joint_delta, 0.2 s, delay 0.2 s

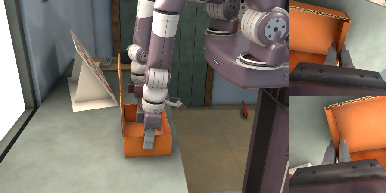R joints -28 63 -5 110 0 13 27, 401 -9 52, -1 0 -100, -1 100 0, 13. L joints 4 27 55 90 86 0 -89, 392 215 49, 13 1 -99, -1 100 1, 13. Torso joints 784. Base. Camera 448 990 574, -6 -90 -42, -100 6 -1

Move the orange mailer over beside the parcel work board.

R498517489501495490506487 L498501524474480500522487 T540 B500500500
